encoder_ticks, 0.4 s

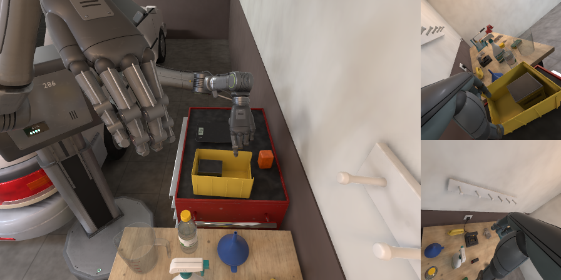R joints 110 2 48 9 -116 29, 734 67 597, 0 0 -100, 100 0 0, 114, tips 18 -13 147, 25 124 148, 5 125 149, -15 125 145, -33 123 122. L joints 25 64 101 84 -83 -25, 598 490 178, 4 4 -100, -70 72 0, 46, tips 18 -12 148, 18 -99 149, 7 -52 89, -12 -48 79, -25 -46 71. Torso joints 845. Camera 1012 -51 790, -54 53 -66, 69 72 1
3300,2072,2590,2156,727,2381,114,18,-13,147,25,124,148,5,125,149,-15,125,145,-33,123,122,2329,2779,3196,3007,1106,1760,46,18,-12,148,18,-99,149,7,-52,89,-12,-48,79,-25,-46,71,845

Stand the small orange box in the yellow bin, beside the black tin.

3300,2072,2589,2156,727,2381,114,18,-13,147,25,124,148,5,125,149,-15,125,145,-33,123,122,2348,2796,3016,2994,1144,1602,48,18,-11,148,18,-101,149,8,-52,89,-12,-48,78,-25,-46,72,845
